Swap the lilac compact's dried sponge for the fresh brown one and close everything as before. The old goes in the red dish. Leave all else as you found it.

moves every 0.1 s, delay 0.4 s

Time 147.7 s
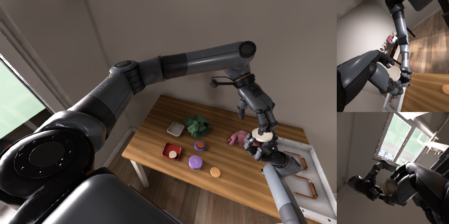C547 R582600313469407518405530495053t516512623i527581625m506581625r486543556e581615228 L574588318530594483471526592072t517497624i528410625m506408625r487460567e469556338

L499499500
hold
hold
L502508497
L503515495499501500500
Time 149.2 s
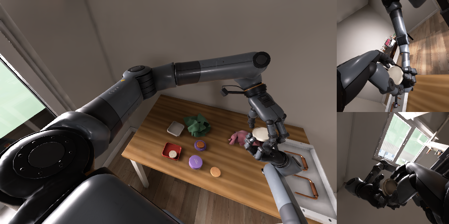C547 R582600313469407519405530495053t516512623i527581625m506581625r486543556e581615228 L580595314531593481475527593072t517497624i528410625m506408625r487460567e475559336

Lt500497500i500504500m500506500
Lt500491500i499510500m500511500
Lt500490500i499510500m500511500
Li500504500m500505500
Lt500498500m500499500
Lt500501500i500501500m500501500r500500499
Lt500497499i500504499m500504499r500500498
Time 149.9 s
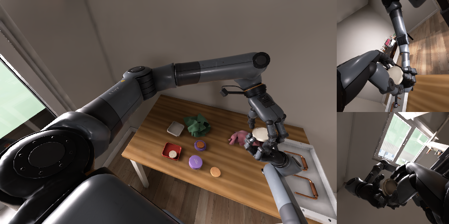C547 R582600313469407518405530495053t516512623i527581625m506581625r486543556e581615228 L580595313530593480475528593061t517493624i527416625m506416625r487460567e475560336

Lt500492499i500506499m500507499r500500497
Lt500491499r500500497
Lt500490499i499507500m500507499r500500497
Lr500500497
Lr500500497
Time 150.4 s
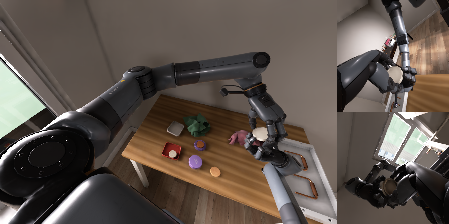C547 R582600313469407519405530495053t517512623i527581625m506581625r486543556e581615228 L580595313530593480476528593055t517490624i527419625m506418624r487460566e475560336

Lr500500497
Lr500500497
hold
Rt501505500i500497500m500497499 Lr500499498
Rt499500500i500499500m500499500
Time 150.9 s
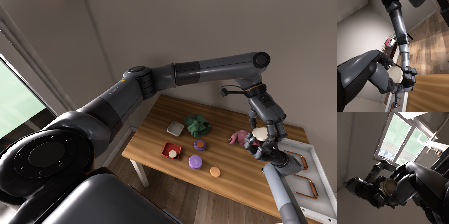C547 R582600313469407519405530496053t517512623i527581625m506581625r486543556e581615228 L580595313530593480475528593053t517489623i527420625m506419624r487460560e475560336

Rt500499500i500501500m500501500
Rt500499500i500502500m500502500 Lr500499498
Rt500498500i500503500m500503500
Rt500497500i500503500m500503500
Rt500492500i501508500m500508500r500499504
Rt500492500m500508500r500497506
Rr500498507
